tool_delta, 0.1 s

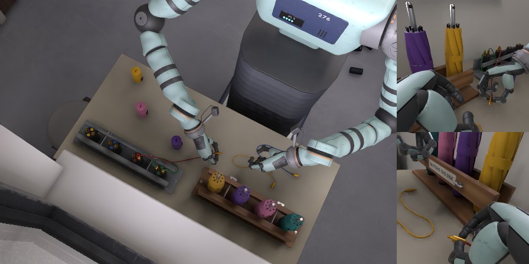R 87 1281 306, 54 84 -2, 0 -3 -100, 0, tips 15 30 90, 16 46 91, 5 38 54. L 193 1202 287, -51 71 49, 69 0 73, 8, tips 15 -25 90, 15 -54 91, 5 -36 62. Base. Camera 1312, 2 96 28, 100 -2 0

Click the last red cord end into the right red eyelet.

R486499464498485494500t500502499i500498499m500500500 L500500500500500500501t500500500i500500500m500500500 B500500500
